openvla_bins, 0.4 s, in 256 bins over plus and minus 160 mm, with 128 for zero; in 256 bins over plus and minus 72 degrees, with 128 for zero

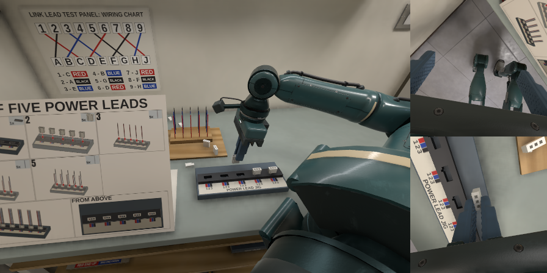R 97 51 497, -14 81 57, -7 -58 81, 9. L -464 69 135, 0 82 58, 73 -39 56, 110. Base. Head -43 35. Camera 404, 0 -82 -58

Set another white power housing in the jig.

135 147 113 128 126 126 0 128 128 128 128 128 128 255 128 128 128 128 128
